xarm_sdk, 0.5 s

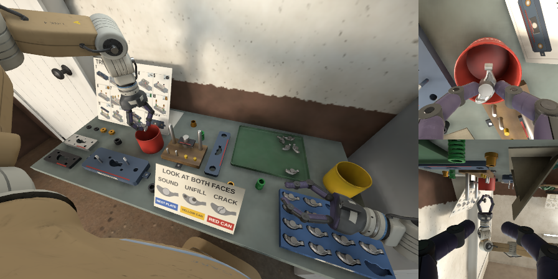R 340 -91 948, 8 98 -18, -100 8 0, 30, tips 0 -24 146, 0 23 146. L 396 456 946, 0 0 -100, 97 -26 0, 15, tips 0 15 145, 0 -17 146. Base. Head 25 47. Camera 96 34 1346, 62 28 -73, 42 -91 0
right.set_servo_cartesian([339.9, -90.8, 948.3, -178.7, 79.9, -93.6])
right.set_gripper_position(205)
right.move_thumb(0.0, -23.9, 146.0)
right.move_index(0.0, 23.1, 146.3)
left.set_servo_cartesian([396.2, 456.4, 946.0, 180.0, 0.1, 75.2])
left.set_gripper_position(103)
left.move_thumb(0.0, 15.3, 145.5)
left.move_index(0.0, -16.6, 146.0)
base.move(0.0, 0.0, 0.0)
head.move(24.7, 47.0)

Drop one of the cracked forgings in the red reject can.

right.set_servo_cartesian([339.8, -90.7, 948.4, -178.7, 79.9, -93.5])
right.set_gripper_position(209)
right.move_index(0.0, 23.2, 146.2)
left.set_servo_cartesian([397.1, 453.9, 915.8, 180.0, 0.1, 75.2])
left.set_gripper_position(2)
left.move_thumb(0.0, 10.8, 144.0)
left.move_index(0.0, -8.6, 143.5)
head.move(24.5, 46.9)
